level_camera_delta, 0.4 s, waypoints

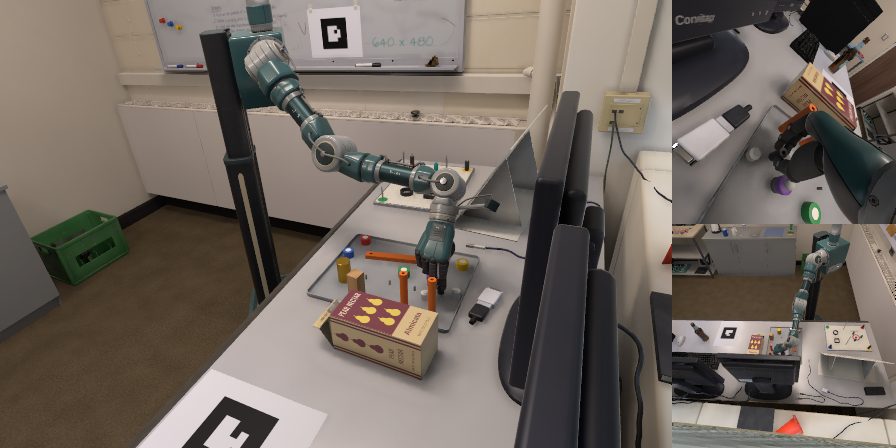R 181 636 818, -1 100 -1, -45 -1 -89, 8, tips 15 35 124, 23 58 125, 6 58 125, -10 42 56, -22 42 51. Base. Camera 1420, -5 49 87, 99 10 0

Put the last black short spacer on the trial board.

R521427544500476500492t501510497i500494498m500495498r500499500l500500500 B500500500
